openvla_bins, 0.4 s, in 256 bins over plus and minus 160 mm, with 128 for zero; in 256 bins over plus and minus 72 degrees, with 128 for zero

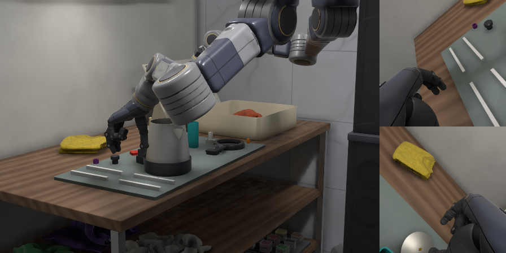R -27 -96 1954, 0 98 19, -95 -6 30, 26, tips 15 18 125, 15 75 126, 7 44 74, -10 40 66, -21 39 59. L -153 58 1410, -1 98 20, 86 11 -50, 69, tips 15 -5 124, 23 -89 125, 6 -89 125, -10 -41 66, -22 -39 60. Base. Camera 456, -1 -98 -20

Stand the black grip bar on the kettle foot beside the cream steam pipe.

147 120 189 128 154 133 70 128 128 128 128 128 128 128 128 128 128 128 128 128 128 128 128 128 128 128 128 128 182 128 128 128 128 128 128 128 128 128 128 128 128 128 128 128 128 128 128
